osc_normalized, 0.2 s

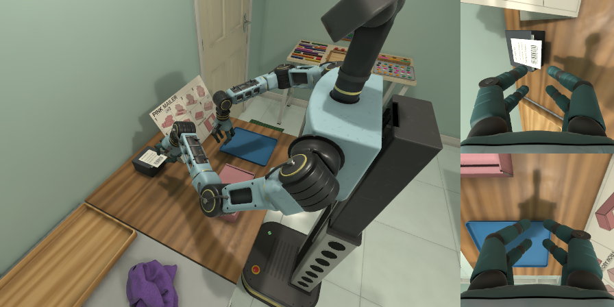R 481 -166 888, 0 0 -100, 100 1 0, 18, tips 19 -17 131, 19 17 131, -19 17 131, -19 -17 131. L 645 66 928, 57 0 -82, -82 0 -57, 29, tips 18 22 131, 19 -22 131, -19 -22 131, -19 23 132. Base. Camera 101 548 1636, 30 -62 -72, -90 -44 0

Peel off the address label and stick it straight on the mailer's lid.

[-0.003, -0.001, 0.001, 0.000, 0.000, 0.000, 0.68, 0.000, 0.000, 0.000, 0.000, 0.000, 0.000, 0.000, 0.000, 0.000, 0.000, 0.000, 0.000, -0.003, -0.002, 0.002, 0.000, 0.000, 0.000, 0.49, 0.000, 0.000, 0.000, 0.000, 0.000, 0.000, 0.000, 0.000, 0.000, 0.000, 0.000, 0.000, 0.171, -0.055, -0.004]
